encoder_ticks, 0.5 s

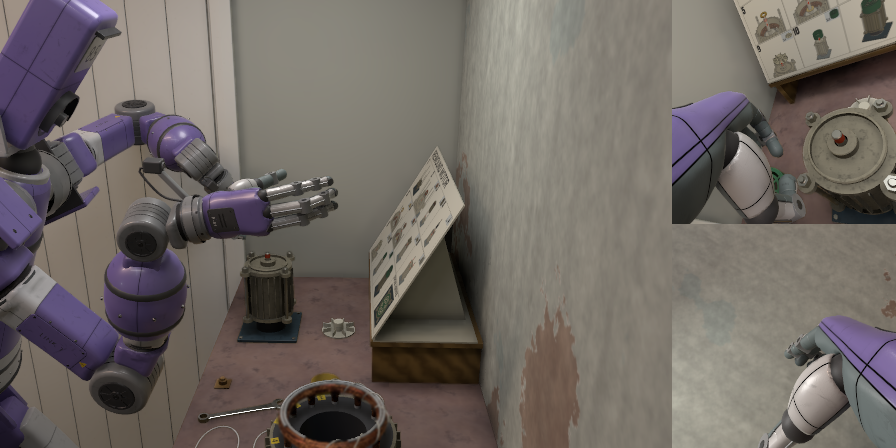R joints 59 -3 15 136 8 -69 79, 545 -237 490, 83 53 18, 52 -85 10, 96, tips 15 -12 123, 21 106 124, 4 106 125, -13 107 122. L joints 137 73 -116 135 55 -81 89, 440 279 203, 0 0 -100, -92 -40 0, 13, tips 19 -27 106, 17 -66 108, 6 -44 68, -10 -41 61. Torso joints 452. Base. Camera 525 -1099 747, 7 93 -35, 100 -8 0
2717,2015,2217,3591,2137,1261,2949,96,15,-12,123,21,106,124,4,106,125,-13,107,122,3610,2879,726,3583,2671,1132,3066,13,19,-27,106,17,-66,108,6,-44,68,-10,-41,61,452,0,0,2048

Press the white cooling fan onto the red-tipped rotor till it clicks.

2717,2015,2217,3591,2137,1260,2949,96,15,-12,123,21,106,124,4,106,125,-13,107,122,3616,2880,733,3582,2682,1125,3060,14,18,-26,110,17,-70,114,6,-43,78,-10,-40,66,452,0,0,2048
